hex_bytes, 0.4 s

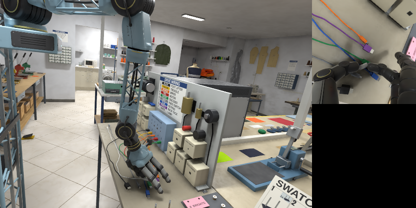R 21 529 712, 40 91 12, 74 -24 -63, 20, tips 0 -24 158, 30 95 176, 0 19 160, -30 95 176. Base. Camera 565, 3 24 97, 99 -11 0

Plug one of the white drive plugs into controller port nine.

90B7988438BD88A5B7F6E800800800800800800800800800800800800800800800
